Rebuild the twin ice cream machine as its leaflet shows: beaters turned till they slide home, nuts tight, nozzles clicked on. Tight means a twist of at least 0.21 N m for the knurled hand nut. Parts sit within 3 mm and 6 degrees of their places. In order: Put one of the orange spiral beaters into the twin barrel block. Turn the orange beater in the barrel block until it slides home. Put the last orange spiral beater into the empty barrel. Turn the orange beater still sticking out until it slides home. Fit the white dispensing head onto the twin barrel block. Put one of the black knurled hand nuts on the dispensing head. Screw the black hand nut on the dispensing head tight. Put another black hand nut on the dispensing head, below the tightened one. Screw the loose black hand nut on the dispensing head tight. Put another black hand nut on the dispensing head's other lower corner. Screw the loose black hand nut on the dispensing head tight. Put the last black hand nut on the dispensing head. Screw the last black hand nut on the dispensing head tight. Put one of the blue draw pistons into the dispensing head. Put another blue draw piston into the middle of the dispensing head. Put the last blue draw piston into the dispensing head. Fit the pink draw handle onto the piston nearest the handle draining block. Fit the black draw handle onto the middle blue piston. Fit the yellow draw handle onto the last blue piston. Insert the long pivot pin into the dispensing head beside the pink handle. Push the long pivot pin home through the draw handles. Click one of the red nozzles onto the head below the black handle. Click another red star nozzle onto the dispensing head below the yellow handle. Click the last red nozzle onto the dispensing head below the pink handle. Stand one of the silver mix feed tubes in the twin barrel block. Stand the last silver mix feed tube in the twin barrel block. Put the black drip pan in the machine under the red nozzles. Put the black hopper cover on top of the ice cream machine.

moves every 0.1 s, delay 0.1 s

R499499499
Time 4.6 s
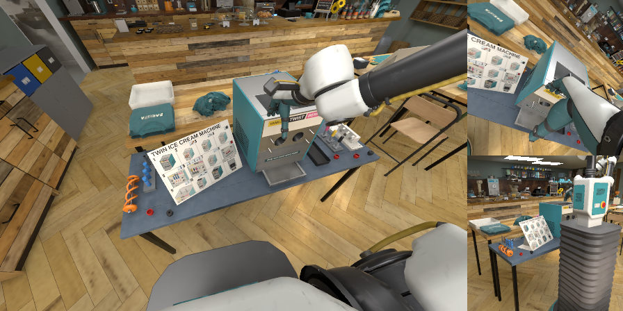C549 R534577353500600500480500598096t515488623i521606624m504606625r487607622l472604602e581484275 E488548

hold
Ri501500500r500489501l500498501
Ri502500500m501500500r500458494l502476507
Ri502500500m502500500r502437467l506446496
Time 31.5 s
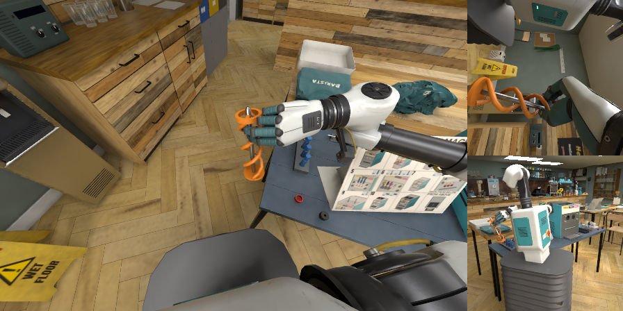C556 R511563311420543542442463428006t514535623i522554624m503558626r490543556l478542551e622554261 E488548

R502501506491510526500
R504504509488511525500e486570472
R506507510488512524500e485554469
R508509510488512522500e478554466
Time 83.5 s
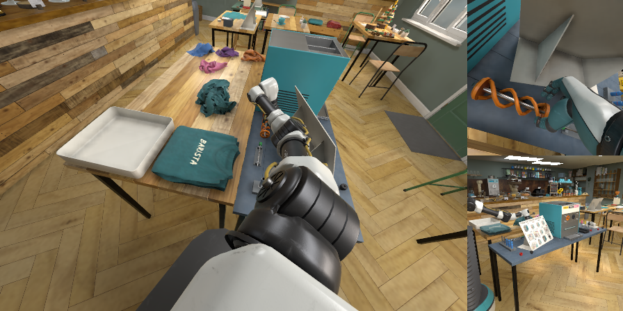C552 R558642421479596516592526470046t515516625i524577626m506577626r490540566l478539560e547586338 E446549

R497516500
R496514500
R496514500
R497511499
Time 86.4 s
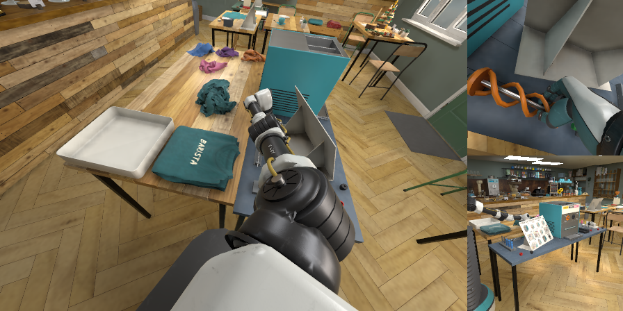C552 R556653423479596517592525470008t515531624i523554625m506554625r490540564l479539557e531584342 E446549

Rt502524491i498490496m499487493r500500497l501500498
Rt503527489i497490495m499485491r500500497l500500498
Rr500500497l500500498
Rt504527489r500500497l500500498
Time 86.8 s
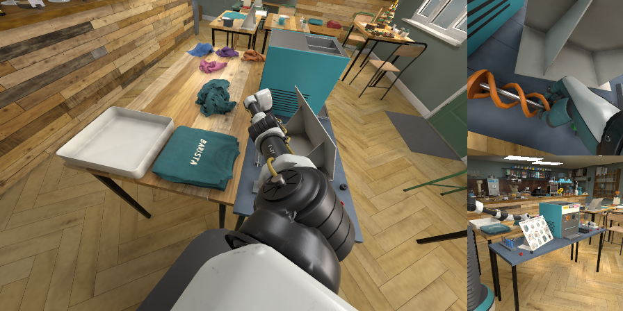C552 R556653423479596517592525470006t514533624i522553624m504554625r490540560l479539555e531584342 E446549

Ri499490496l500501498
hold
R500494496t504527489m502485491r500501498l500501498
R500489496
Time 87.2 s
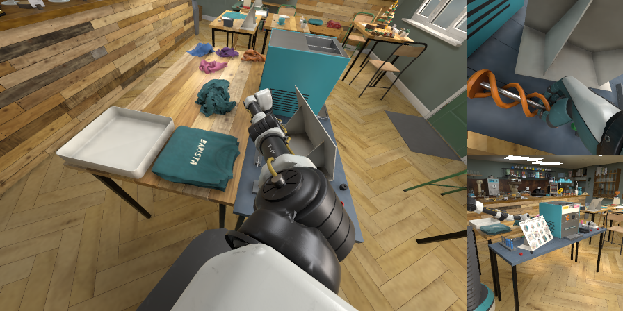C552 R556653423479596517592525470006t514532624i523554624m504554625r491540558l479540552e531584342 E446549

R500482496
R501475495r499501499l500501499
R501470496
R500468496
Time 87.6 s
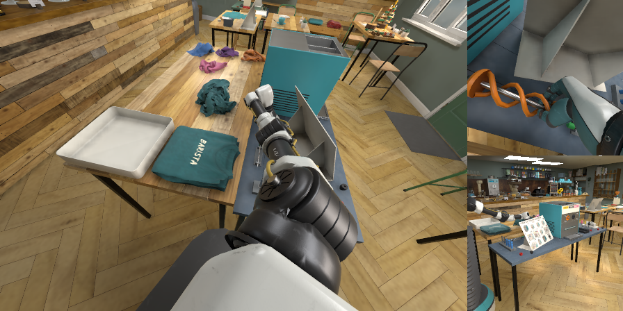C552 R556645423479596516592525470006t515532624i523554624m506554625r490541557l478541551e540586339 E446549

R494463498502498497500t502527488r500502499
R486455498504494492500
R476448499506490487500
R470442500508488483500
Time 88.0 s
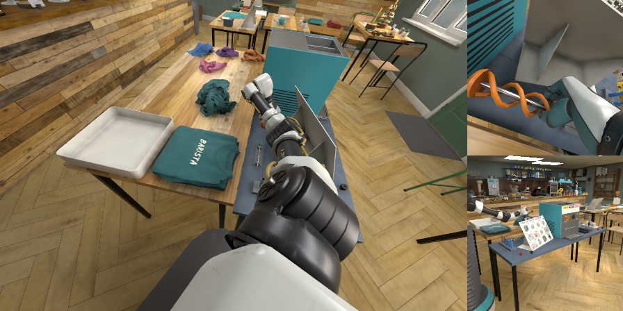C552 R552629423488597519596517478006t515533623i523554624m506554625r490543556l478542551e547585338 E446549

R466440500509487482500
R465440500509486481500
R466440501510486481500
R466441501510487481500
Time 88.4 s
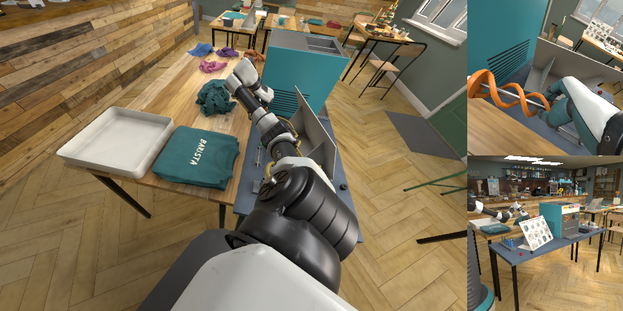C552 R539606424508595530600493497006t515532623i523553624m506554625r490543556l478542551e539588339 E446549

R466441501510487480500
R466441500509487480500i498491497
R466440501509486480500
R467440501510486480500
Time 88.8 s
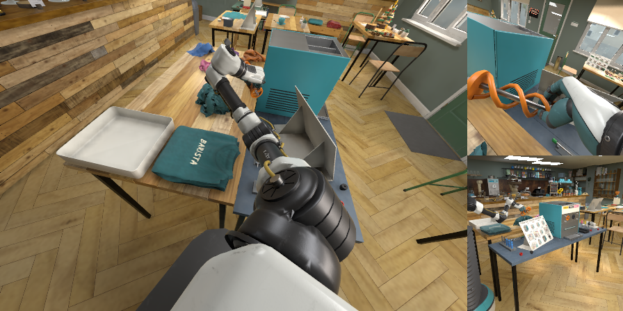C552 R526583426525586544593466513006t514532623i523553624m506554625r490543556l478542551e524590339 E446549

R468441500510486480500
R468441500510487481500
R468441500510487481500
R467441500511486480500
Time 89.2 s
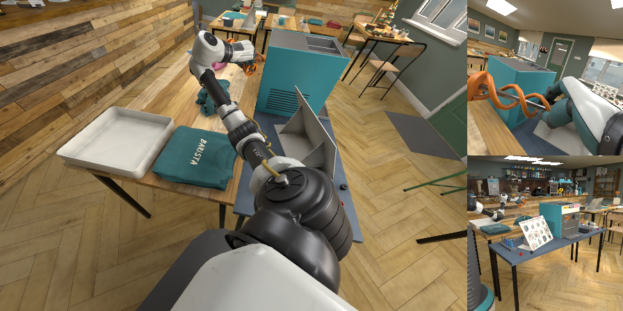C552 R513559427537571559577440523006t514532623i523553624m506554625r490543556l478542551e512588339 E446549

R468442500510486480500
R469442501510486481500
R469442501510486481500
R469442501510486481500i499493497m499485491
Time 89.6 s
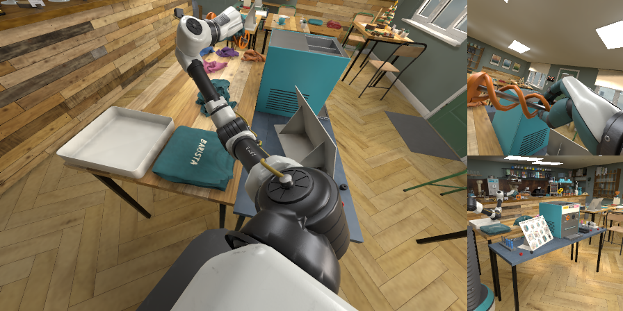C552 R501536429542552575552419527006t514532623i523552624m506554625r490543556l478542551e504585339 E446549

R469442500510486481500
R470442500510486481500
R470442501510485481500
R470443501509485482500
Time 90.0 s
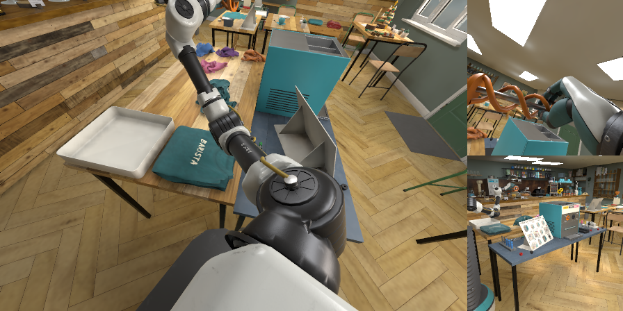C552 R488513430538531587523406523006t513531623i523552624m504554625r490543556l478542551e498580340 E446549

R470443501509485482500
R470442501509486481500
R471442502510486481500
R471441502510485481500
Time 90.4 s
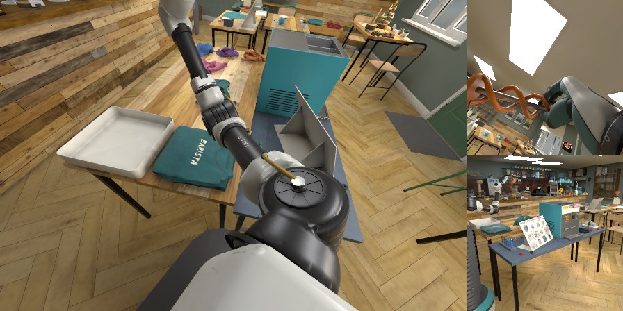C552 R476490432527511596493401514006t513532623i523552624m504554625r490543556l478542551e493570341 E446549

R474448501508486484500
R480458500506489487500
R487472499505492492500t505529488i499495497m500484490
R495486498
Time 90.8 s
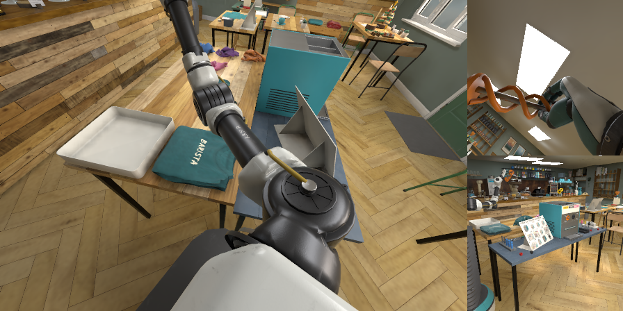C552 R466473433514499599473404502006t513532623i523552624m505554625r490543556l478542551e489559342 E446549

hold
hold
Rt507528488i499496499
hold
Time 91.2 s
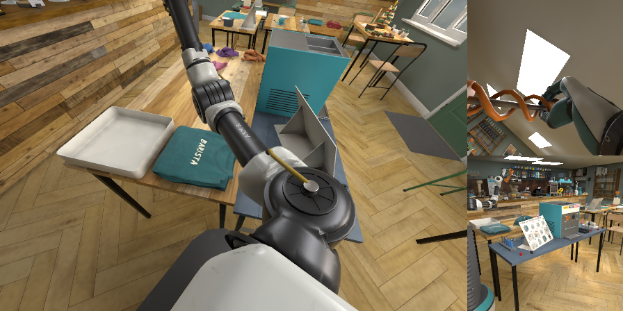C552 R466472433512498599472404501006t512532623i523551623m509555625r490543556l478542551e489558341 E446549

Rm496482489
hold
hold
R502498497
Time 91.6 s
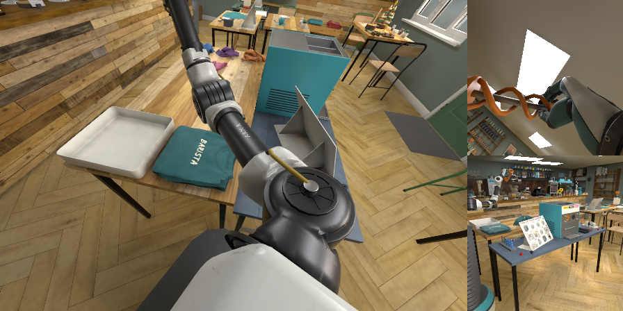C552 R466472433512498599473404501006t513533623i523552624m506555625r490543556l478542551e489558341 E446549

hold
Rt508528489
hold
R501496497
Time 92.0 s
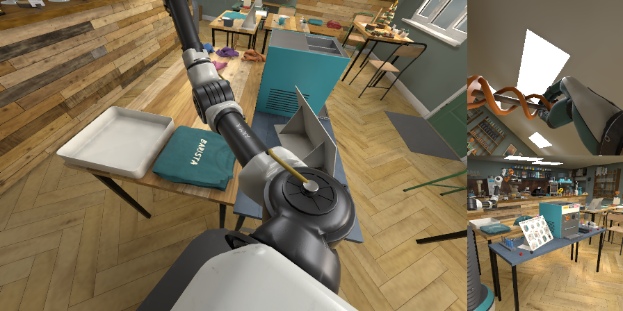C552 R466472433512498599473404501006t513533623i523552624m506555625r490543556l478542551e490559342 E446549

R502491497e502493500
R502482496e503484499
R503473495e504475498
R502469495e503470497
